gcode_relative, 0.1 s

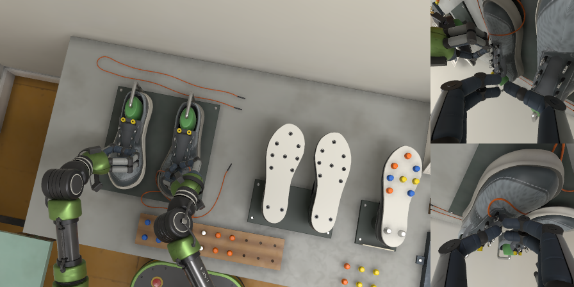R 583 77 92, 48 37 -80, -72 69 -11, 3, tips 0 -11 130, 12 9 130, -12 10 131. L 589 193 149, 39 -75 -53, 40 66 -64, 3, tips 0 11 130, 12 -10 131, -12 -9 131. Base. Camera 489 -66 1452, 13 4 -99, 19 -98 -1

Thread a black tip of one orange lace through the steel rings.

T1 G91 G1 X-0.3 Y0.7 Z-2.8 A-0.1 B-0.6 C3.7 S2.8
T2 G91 G1 X0.0 Y0.0 Z0.0 A0.0 B0.0 C0.0 S3.4
